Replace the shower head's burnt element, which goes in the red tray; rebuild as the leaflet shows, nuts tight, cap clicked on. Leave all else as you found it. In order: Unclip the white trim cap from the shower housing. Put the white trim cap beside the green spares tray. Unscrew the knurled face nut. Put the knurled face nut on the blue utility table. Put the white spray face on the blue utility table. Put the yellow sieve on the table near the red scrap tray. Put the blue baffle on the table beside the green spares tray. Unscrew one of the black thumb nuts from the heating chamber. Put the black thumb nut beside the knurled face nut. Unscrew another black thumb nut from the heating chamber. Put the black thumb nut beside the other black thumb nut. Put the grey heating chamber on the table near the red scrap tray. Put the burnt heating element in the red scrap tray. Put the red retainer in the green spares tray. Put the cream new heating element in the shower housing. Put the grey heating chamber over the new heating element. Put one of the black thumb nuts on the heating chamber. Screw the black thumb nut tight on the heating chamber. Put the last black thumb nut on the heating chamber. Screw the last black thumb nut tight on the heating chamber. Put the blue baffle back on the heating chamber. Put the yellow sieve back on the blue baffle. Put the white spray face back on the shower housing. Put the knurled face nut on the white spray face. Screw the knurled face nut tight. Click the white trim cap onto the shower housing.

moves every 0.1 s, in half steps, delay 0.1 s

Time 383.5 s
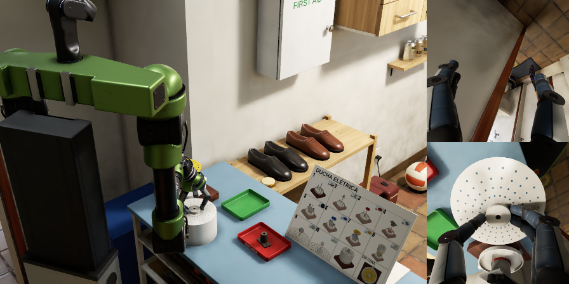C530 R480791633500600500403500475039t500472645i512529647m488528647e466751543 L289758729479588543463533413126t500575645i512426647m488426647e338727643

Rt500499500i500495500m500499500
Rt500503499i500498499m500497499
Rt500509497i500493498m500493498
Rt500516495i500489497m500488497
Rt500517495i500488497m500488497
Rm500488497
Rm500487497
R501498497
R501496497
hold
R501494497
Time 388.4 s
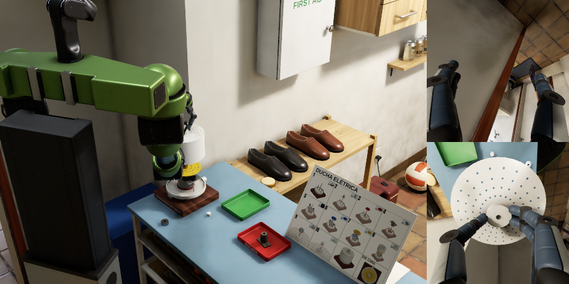C530 R469736690500600499418499443034t500475645i512526646m488526646e461729609 L289758729479588543463533413126t500575645i512426647m488426647e338727643

hold
R501526497
R502556496501500502500
R501592494
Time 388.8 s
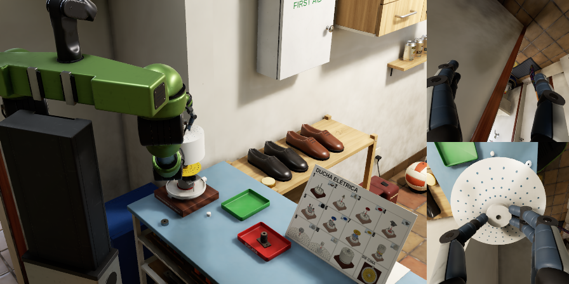C530 R468736690499600500418499443034t500475645i512526646m488526646e461729608 L289758729479588543463533413126t500575645i512426647m488426647e338727643

R502610496
R502606496
R502590496
R502566496
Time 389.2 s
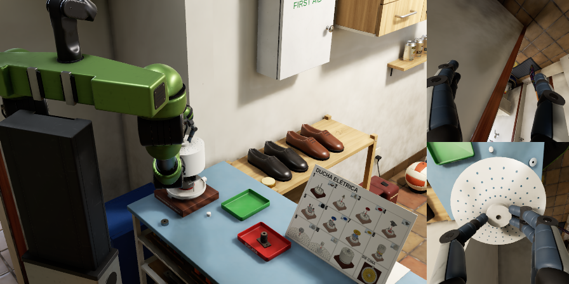C530 R469752690499600500418499443034t500475645i512526646m488526646e461734602 L289758729479588543463533413126t500575645i512426647m488426647e338727643

R500548496
R500532496500502500500
R500522496t500514496i500488497m500486496
R502514496
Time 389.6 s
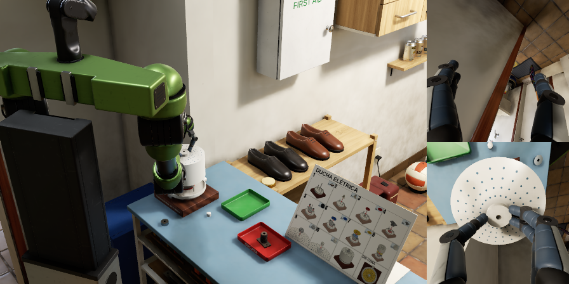C530 R468762690499600500417499444034t500475645i512526646m488526646e462736599 L289758729479588543463533413126t500575645i512426647m488426647e338727643

R502512496
R501508497
R501506497
hold
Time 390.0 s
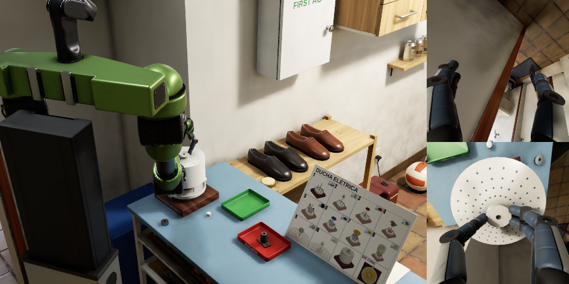C530 R469764690499600500417499444034t500475645i512526646m488526646e462736598 L289758729479588543463533413126t500575645i512426647m488426647e338727643

hold
R502498496
hold
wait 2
R501510497
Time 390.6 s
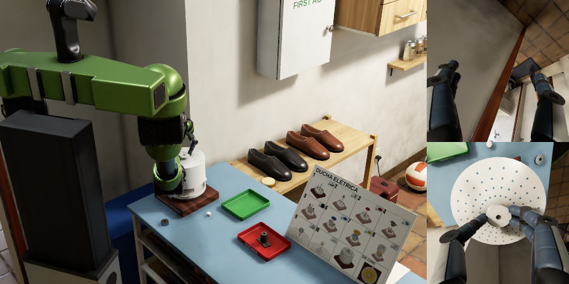C530 R469765690499600500417499444034t500475645i512526646m488526646e462737598 L289758729479588543463533413126t500575645i512426647m488426647e338727643

R501524497
R501534497
R501534497
R501530497
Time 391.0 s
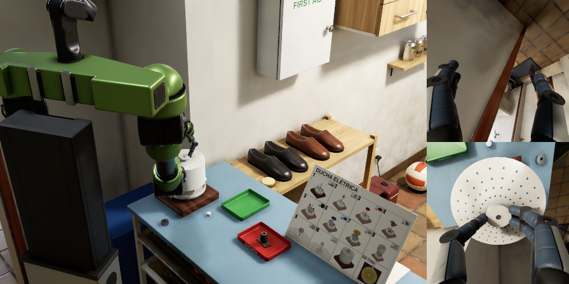C530 R468768690499600499417499444034t500475645i512526646m488526646e462737597 L289758729479588543463533413126t500575645i512426647m488426647e338727643

R501524497
R501518497
R502512496
hold
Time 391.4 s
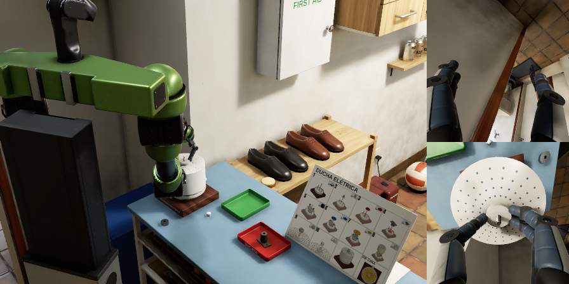C530 R468773690499600499417499444034t500475645i512526646m488526646e462738596 L289758729479588543463533413126t500575645i512426647m488426647e338727643

R502502496
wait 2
R501502497t500507498i500494498m500493498
Rt500500501i500499500m500500501
Rt500498500i500502500m500502500
Rt500497500i500503500m500503500
Rt500496500i500504500m500504500
